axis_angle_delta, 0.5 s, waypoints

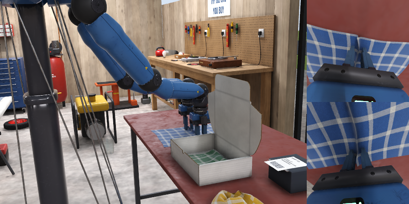R 568 26 13, 0 0 -100, 100 -5 0, 22. L 577 201 13, 0 0 -100, 100 -5 0, 22. Base. Camera -20 -1316 527, 25 94 -22, 96 -27 -5

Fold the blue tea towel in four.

right position: 0.0 -0.1 -0.3; rotation: -0.56 0.83 -0.02 0.4; gripper: 0.7
left position: 0.0 0.0 -0.3; rotation: 0.89 0.46 -0.01 0.4; gripper: 0.7
base: 0.0 0.0 0.0
